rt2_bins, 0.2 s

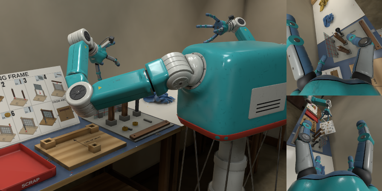R 496 -288 451, 10 99 -7, 99 -10 7, 126, tips 0 -73 123, 72 0 123, 0 72 123, -72 0 123. L 491 286 313, 33 -76 -56, -89 -45 8, 72, tips 0 47 123, 96 0 108, 0 -38 123, -96 0 108. Base. Camera -737 916 599, 79 -53 -30, -55 -84 4

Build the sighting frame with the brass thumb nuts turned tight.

0 128 128 128 128 128 128 0 128 128 128 128 128 128 128 128 128 128 128 128 142 128 87 155 130 106 135 128 124 128 128 128 128 128 128 128 128 128 128 128 128 128
